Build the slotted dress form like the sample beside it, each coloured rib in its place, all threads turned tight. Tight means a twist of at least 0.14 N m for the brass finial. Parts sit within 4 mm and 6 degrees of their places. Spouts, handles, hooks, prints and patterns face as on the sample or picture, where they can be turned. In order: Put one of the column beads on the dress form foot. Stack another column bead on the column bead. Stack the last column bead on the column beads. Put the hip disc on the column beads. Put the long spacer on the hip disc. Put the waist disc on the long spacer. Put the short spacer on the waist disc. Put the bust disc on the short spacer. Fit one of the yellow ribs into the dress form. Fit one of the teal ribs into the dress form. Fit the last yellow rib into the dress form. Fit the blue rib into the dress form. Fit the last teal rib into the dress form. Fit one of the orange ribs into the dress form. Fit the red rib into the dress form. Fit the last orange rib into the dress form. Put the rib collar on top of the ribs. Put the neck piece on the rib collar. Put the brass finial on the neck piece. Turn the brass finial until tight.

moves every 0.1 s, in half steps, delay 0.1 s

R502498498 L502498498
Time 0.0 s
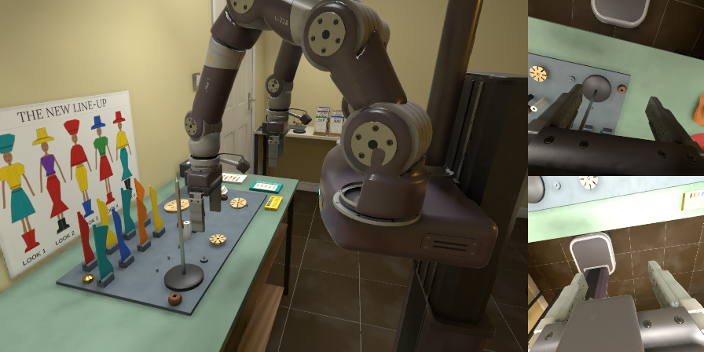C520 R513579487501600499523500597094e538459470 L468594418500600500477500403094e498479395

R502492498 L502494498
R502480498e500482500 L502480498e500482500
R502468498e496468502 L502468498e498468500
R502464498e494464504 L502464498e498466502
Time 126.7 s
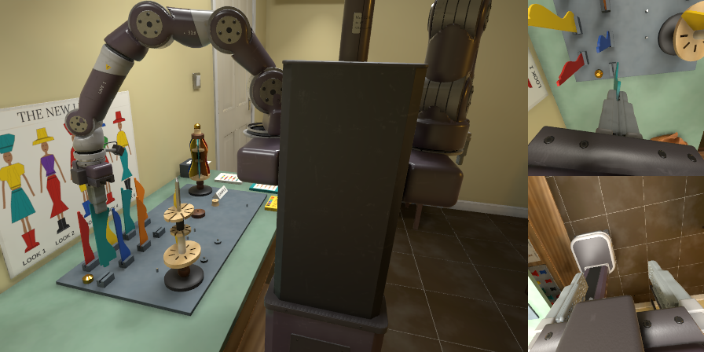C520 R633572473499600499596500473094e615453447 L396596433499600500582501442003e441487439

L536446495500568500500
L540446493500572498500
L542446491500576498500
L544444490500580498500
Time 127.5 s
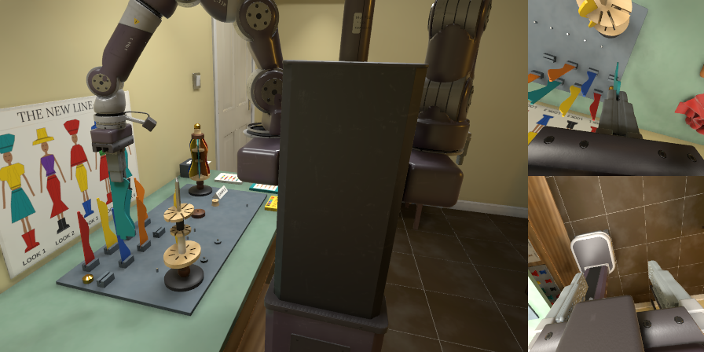C520 R633572473499600499596500473094e615453447 L414573430498600500480500402003e459465439

L553436484498588498500
L549436484498588498500
L545436486500584498500
L540442491500572498500
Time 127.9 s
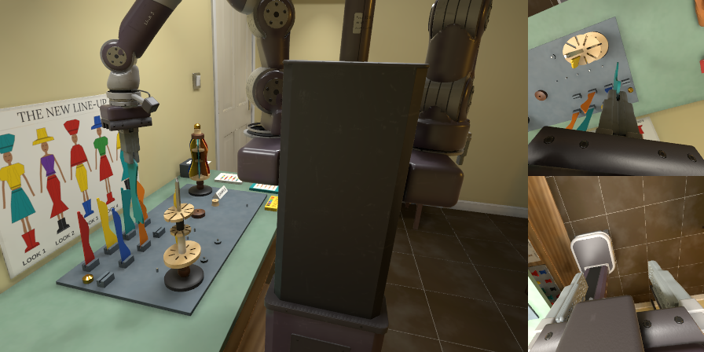C520 R633572473499600499596500473094e615453447 L425559427499600500425499433003e472456439

Re500500498 L536450495500560498500e542468507
Re500500496 L532462499500552498500e532470505
L528470501500544500500
L526480503500538500500
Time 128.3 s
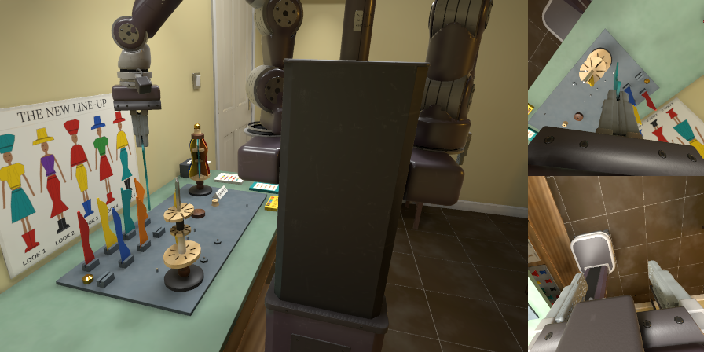C520 R633572473499600499596500473094e615453447 L432550426499600500404499471003e482449440

L526486505500534500500
L528494507500532500500
L530502509500532500500
L532510511498536500500
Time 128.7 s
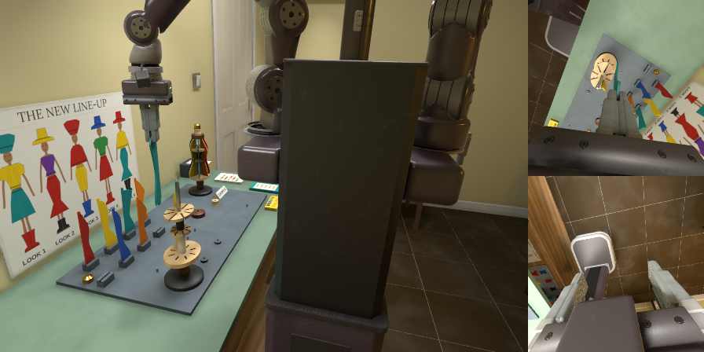C520 R633572473499600499596500473094e615453447 L438548427499600500400499497003e489447442

L532516511500538498500
L526514509500532498500
L516510507500524500500
L508506502
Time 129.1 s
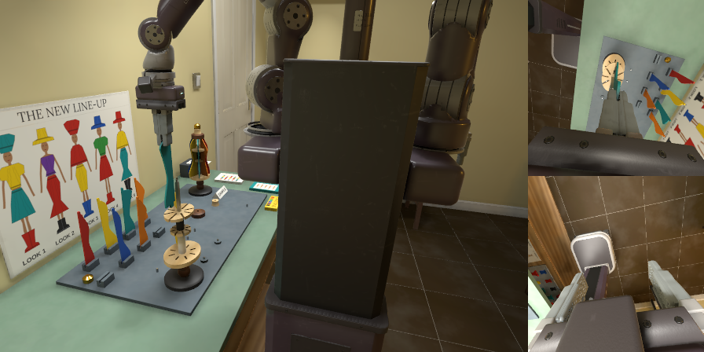C520 R633572473499600499596500473094e615453447 L444551429499600500402499521003e492446443

hold
hold
L500498500500500500500
Re494506492 L500500500e508510502
L498508498500502500500e500512500
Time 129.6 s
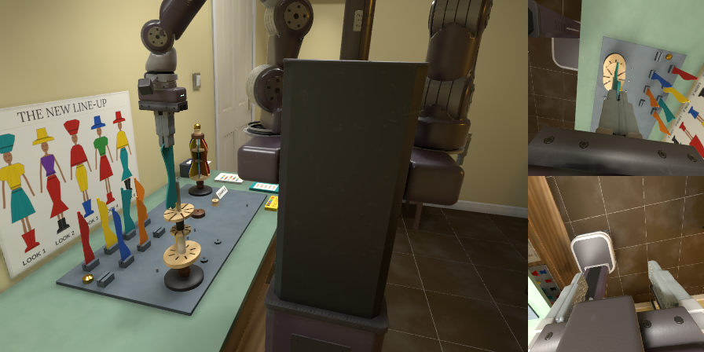C520 R633572473499600499596500473094e615453447 L445552429499600500403499525003e493447443

L498514496e488508496
L496516494500504498500e478502493
Re502500500 L498520494e474500491
L498518496500502500500e478500493
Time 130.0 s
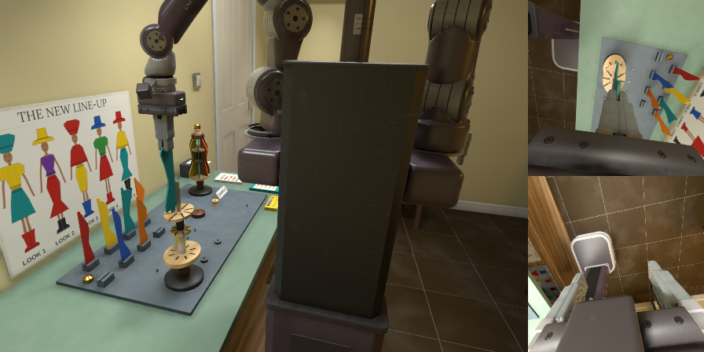C520 R633572473499600499596501473094e614454446 L444554429500600500404500526003e491448442

L500516500
L500522502
L502530500
L500542500
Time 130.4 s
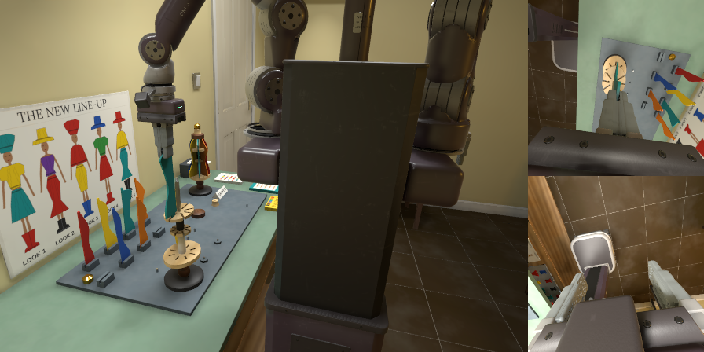C520 R633573473499600499596500473094e614454446 L444559428500600500404500527003e486449441

L500554500
L500552500
L500544500
L502550502
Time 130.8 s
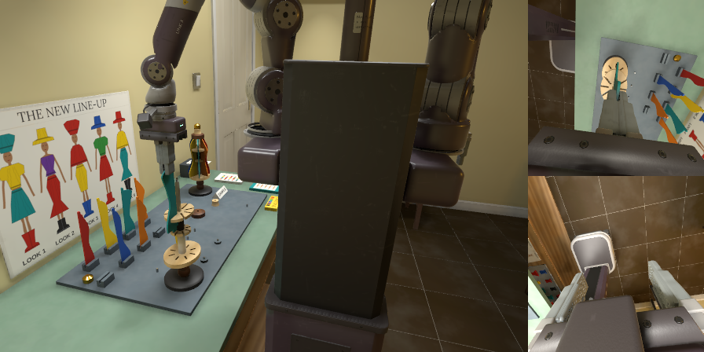C520 R633572473499600499596501473094e614454446 L444569428500600500404500527003e478453439

L502560502
L504566502
L502564502500498502500
L502550502
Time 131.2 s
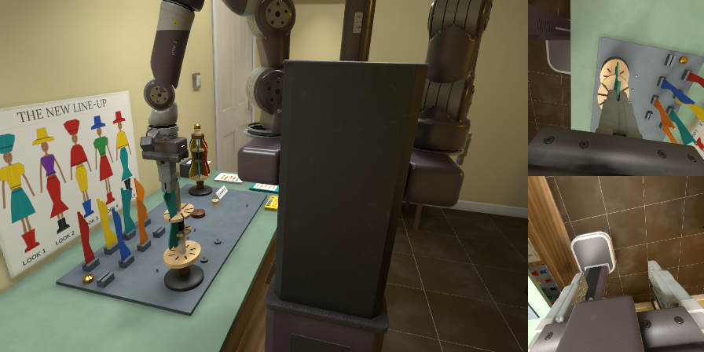C520 R633573473499600499596501473094e614454446 L444582428500600500404500527003e469461436

L502534500
L502522500500500500500
L502518500
hold
